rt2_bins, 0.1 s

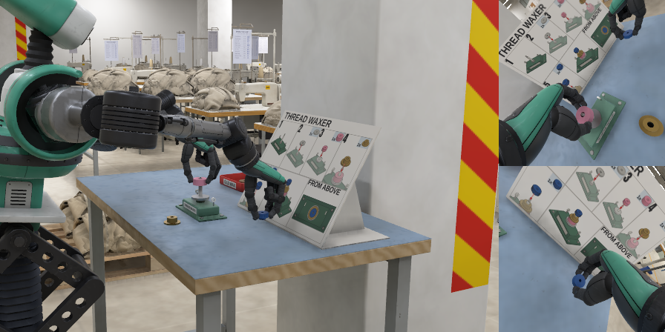R 483 -290 65, 1 -1 -100, 99 15 1, 21, tips 15 28 124, 24 64 126, 6 63 125, -10 41 61, -21 40 55. L 442 -9 96, -2 -1 -100, -88 47 1, 31, tips 15 -25 124, 23 -70 125, 7 -71 125, -10 -43 56, -22 -42 51. Base. Camera -177 -1518 438, 45 88 -19, 89 -45 1

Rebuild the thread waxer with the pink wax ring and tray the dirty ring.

0 128 128 128 128 128 128 239 128 128 128 128 128 128 128 128 128 128 128 128 128 128 128 127 128 121 128 128 128 213 128 128 128 128 128 128 128 128 128 128 128 128 128 128 128 128 128 128
